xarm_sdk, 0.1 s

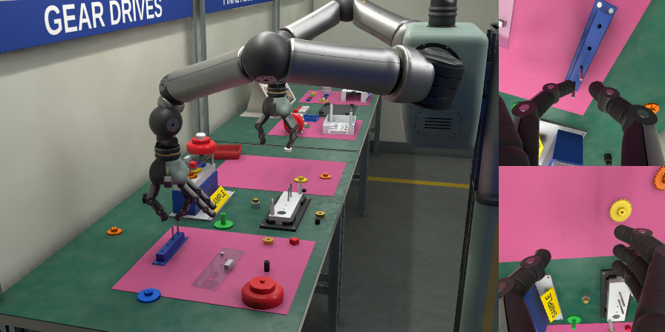R 516 -250 137, 0 -1 -100, -100 0 0, 71, tips 0 -46 145, 23 44 147, 0 44 147, -23 44 147. L 652 289 91, 1 -1 -100, 95 31 0, 15, tips 0 17 145, 23 -101 131, 0 -16 146, -23 -102 129. Base. Camera 115 1469 642, 26 -91 -32, -96 -27 -1
right.set_servo_cartesian([516.3, -250.2, 136.7, -179.9, -0.4, -89.9])
right.set_gripper_position(482)
right.move_thumb(0.0, -45.5, 144.7)
right.move_index(23.0, 43.6, 146.8)
right.move_middle(0.0, 43.6, 146.8)
right.move_ring(-23.0, 43.6, 146.8)
left.set_servo_cartesian([651.8, 289.5, 91.0, 179.8, 0.4, 107.9])
left.set_gripper_position(102)
left.move_thumb(0.0, 17.2, 144.8)
left.move_index(23.0, -100.5, 131.1)
left.move_middle(0.0, -15.5, 146.4)
left.move_ring(-23.0, -102.1, 129.4)
base.move(0.0, 0.0, 0.0)

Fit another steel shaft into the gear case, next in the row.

right.set_servo_cartesian([516.6, -250.0, 136.5, -180.0, -0.4, -89.9])
right.set_gripper_position(486)
right.move_thumb(0.0, -45.2, 144.7)
right.move_index(23.0, 43.2, 146.9)
right.move_middle(0.0, 43.2, 146.9)
right.move_ring(-23.0, 43.2, 146.9)
left.set_servo_cartesian([652.0, 289.9, 86.5, 179.7, 0.4, 108.0])
left.set_gripper_position(104)
left.move_thumb(0.0, 17.2, 145.1)
left.move_index(23.0, -103.3, 128.4)
left.move_middle(0.0, -15.9, 146.5)
left.move_ring(-23.0, -102.4, 129.1)
